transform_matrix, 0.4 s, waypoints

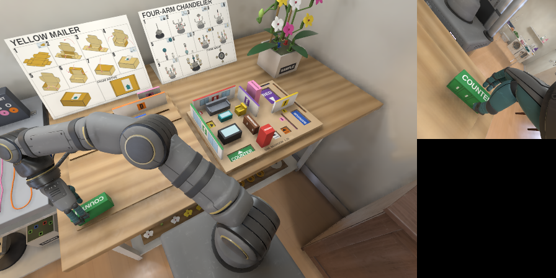R 323 343 63, -1 0 -100, -99 -13 1, 39, tips 13 13 105, 17 65 105, 3 65 106. Base. Camera 5 124 613, 53 -29 -80, -48 -88 0
matrix: 0.135 -0.991 -0.005 0.323 -0.991 -0.135 -0.001 0.343 0.001 0.006 -1.000 0.063; gripper: 0.039; thumb: 0.013 0.013 0.105; index: 0.017 0.065 0.105; middle: 0.003 0.065 0.106
base: 0.000 0.000 0.000

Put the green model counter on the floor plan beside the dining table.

matrix: 0.135 -0.991 -0.005 0.322 -0.991 -0.135 -0.001 0.343 0.000 0.005 -1.000 0.045; gripper: 0.025; thumb: 0.013 0.021 0.105; index: 0.017 0.057 0.105; middle: 0.003 0.056 0.106
